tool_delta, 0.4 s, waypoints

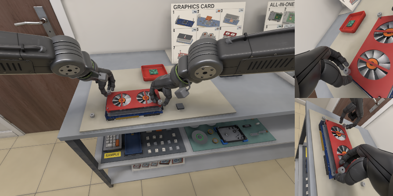R 44 318 305, 2 100 -1, -80 3 60, 22, tips 13 22 104, 20 56 105, 5 57 106, -8 33 54, -18 33 48. L -145 318 357, 0 100 -3, -26 -3 -97, 22, tips 12 -22 104, 20 -57 106, 5 -57 105, -8 -34 55, -18 -33 49. Base. Camera 386, 0 70 71, 100 0 0

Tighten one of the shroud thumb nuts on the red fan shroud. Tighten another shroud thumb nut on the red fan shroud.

R496502502498499381494t500505500i500494500m500494500r500501502l500500502 L500497500503501381494t500495500i500506500m500505500r500500500l500500500 B500500500
